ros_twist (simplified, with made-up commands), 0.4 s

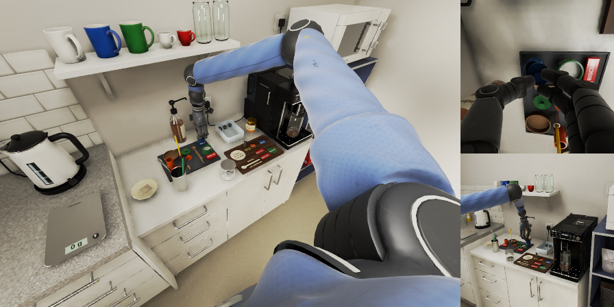R 906 -378 99, 13 0 -99, -99 9 -13, 5, tips 0 -15 176, 15 15 177, -15 10 176. Base. Head -34 44. Camera 126 -53 743, 59 -41 -69, -57 -82 0

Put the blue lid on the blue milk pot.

twist: {linear: {x: 0.031, y: 0.000, z: -0.009}, angular: {x: 0.00, y: -0.04, z: 0.00}}
gripper: {position: 0.000}
thumb: {thumb_x: 0.000, thumb_y: 0.000, thumb_z: 0.000}
index: {index_x: 0.000, index_y: 0.000, index_z: 0.000}
middle: {middle_x: 0.000, middle_y: 0.000, middle_z: 0.000}
cmd_vel: {linear: {x: 0.000, y: 0.000}, angular: {z: 0.000}}
head: {pan: 0.00, tilt: 0.00}
